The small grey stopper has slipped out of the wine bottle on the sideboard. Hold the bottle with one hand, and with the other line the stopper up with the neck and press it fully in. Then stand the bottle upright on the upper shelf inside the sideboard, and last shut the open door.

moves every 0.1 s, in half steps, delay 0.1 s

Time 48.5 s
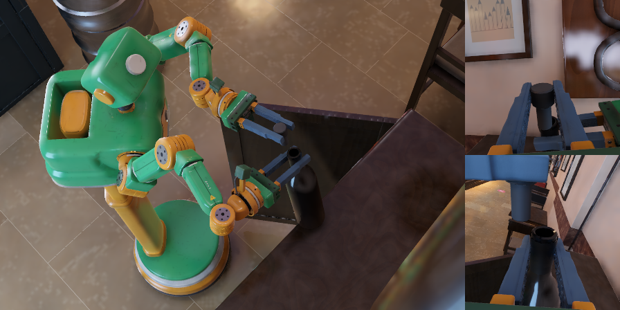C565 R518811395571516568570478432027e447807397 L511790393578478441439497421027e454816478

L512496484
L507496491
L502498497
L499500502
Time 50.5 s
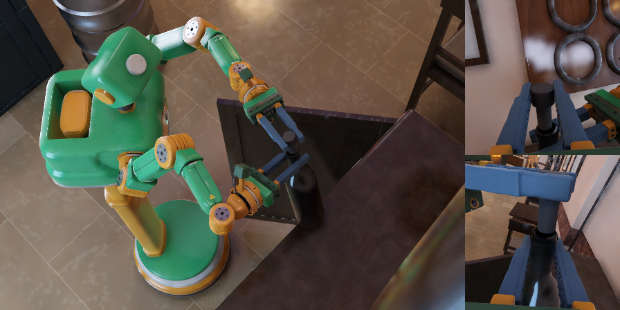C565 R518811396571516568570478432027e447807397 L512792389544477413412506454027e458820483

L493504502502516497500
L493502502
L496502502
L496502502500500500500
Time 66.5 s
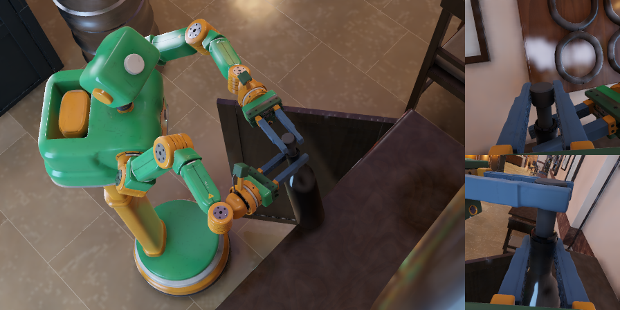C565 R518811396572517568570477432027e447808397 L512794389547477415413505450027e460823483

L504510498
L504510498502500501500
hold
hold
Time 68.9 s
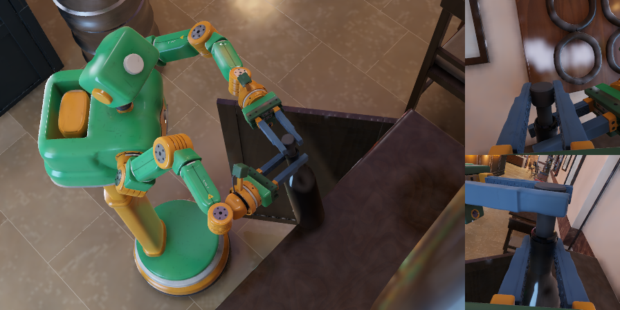C565 R517811396571517568570477432027e447808397 L512795388547475415413506451027e462826483

hold
L506514499
hold
L506514499
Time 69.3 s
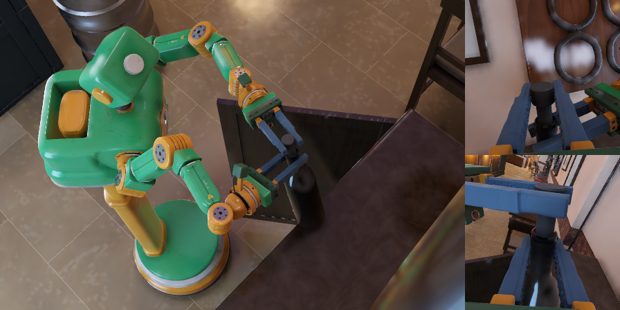C565 R517811396571517568570477432027e447808397 L512795388547475415413506450027e462826483

hold
L508514499
hold
hold
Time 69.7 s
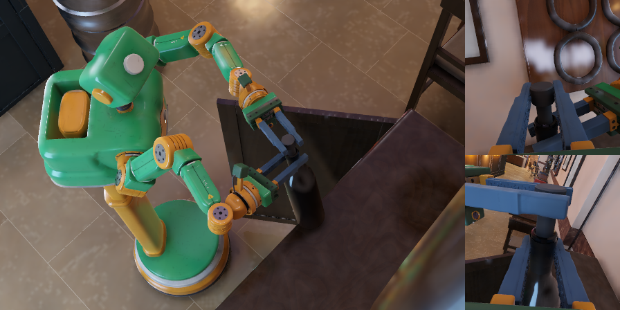C565 R517811396571517568570477432027e447808397 L512795388547475415413506451027e462826483

hold
L506514499
hold
hold
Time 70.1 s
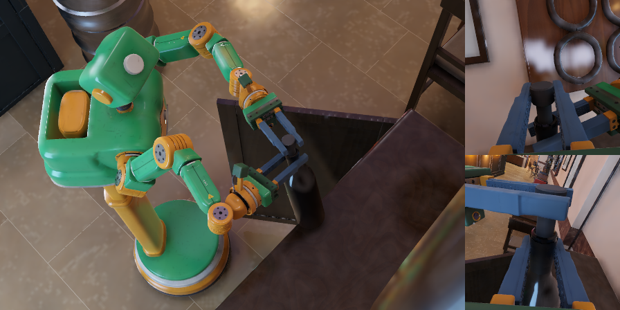C565 R517811396571517568570477432027e447808397 L512795388547475415413506451027e462826483

L507514501
hold
hold
hold
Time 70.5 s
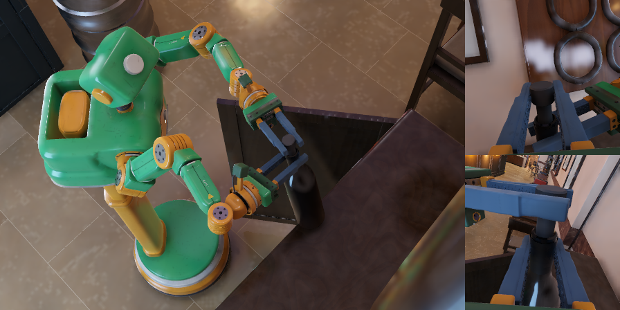C565 R517811396571517568570477432027e447808397 L512795388547475415413506451027e462827483

L506514499
hold
L506514499
hold
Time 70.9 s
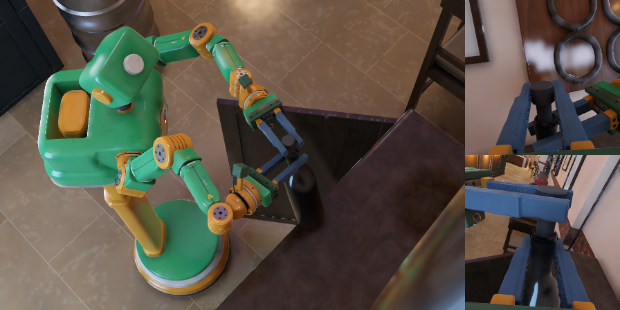C565 R517811396571517568570477432027e447808397 L512796388546475415413506451027e462827483

hold
L507514501
hold
hold
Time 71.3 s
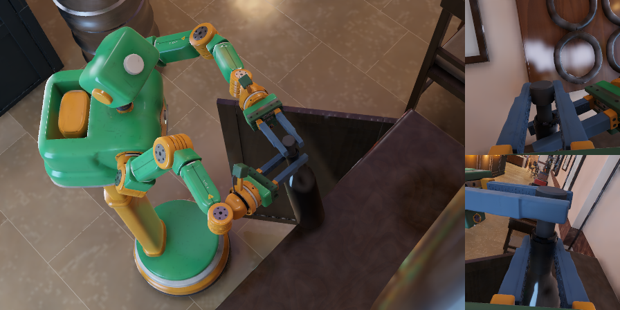C565 R517811396571517568570477432027e447808397 L512796388547475415413506451027e462827482

hold
L506514499
hold
hold
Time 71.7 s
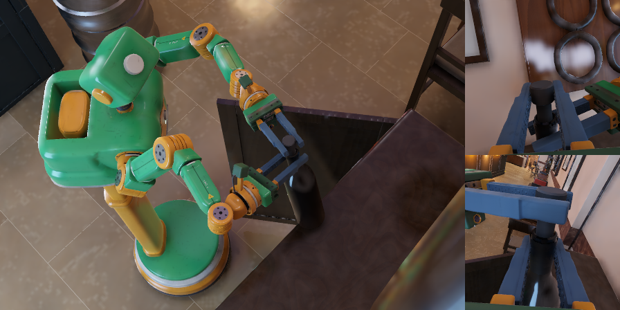C565 R517811396571517568570477432027e447808397 L512796388547475415413506451027e463827482

L507514501
hold
L507514501
hold
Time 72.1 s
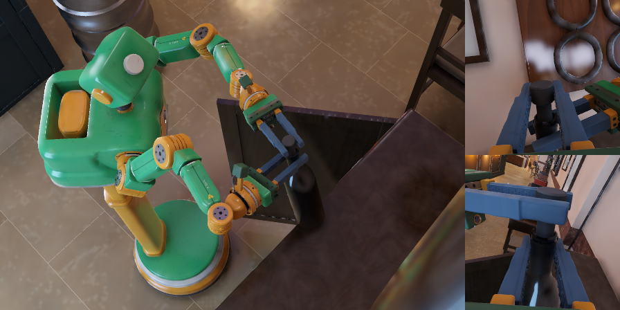C565 R517811396571517568570477432027e447808397 L512796388547475415413506451027e463828482

hold
L507516501
hold
hold
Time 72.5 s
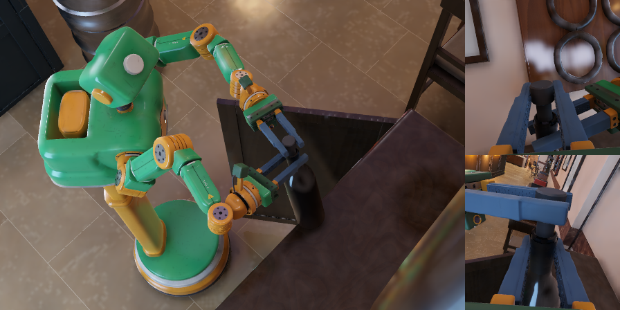C565 R517811396571517568570477432027e447808397 L512796388546474415413506451027e463828482

hold
hold
L507516498
hold
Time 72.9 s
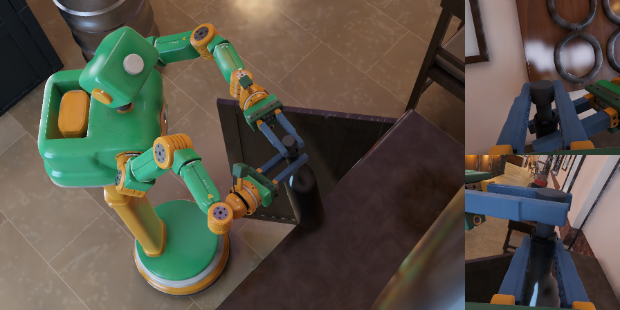C565 R517811396571517568570477432027e447808397 L512796388546475415413506451027e463828482

hold
hold
L507516501
hold
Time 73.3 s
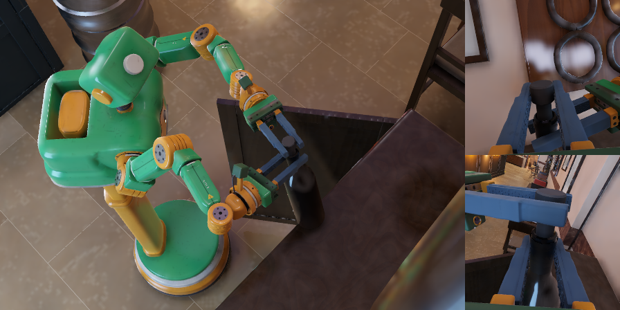C565 R517811396571517568570477432027e447808397 L512797388546474415413506451027e463828482

hold
L508516499
hold
hold
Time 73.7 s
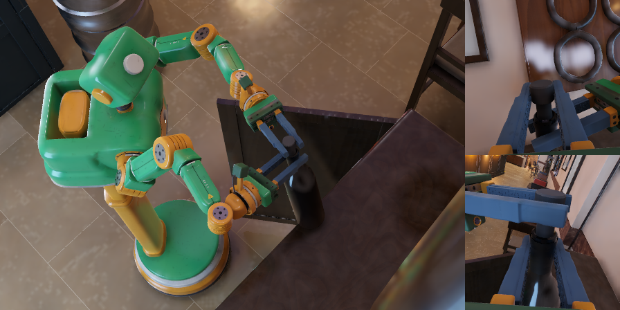C565 R517811396571517568570477432027e447808397 L512797388546474415413506451027e463828482

L508516499
hold
hold
L508516499
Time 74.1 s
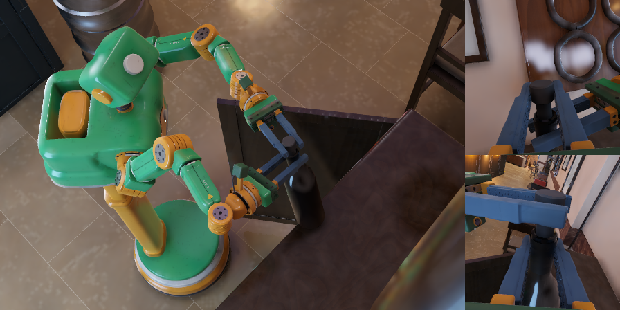C565 R517811396571517568570477432027e447808397 L512797388546474415413506451027e463829482

hold
hold
L508516499
hold
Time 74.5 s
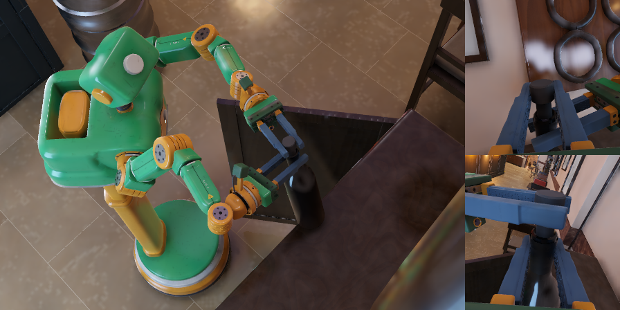C565 R517811395571517568570477432027e447808397 L512797388546475415413506451027e463829482

L507516501
hold
L508516499
hold
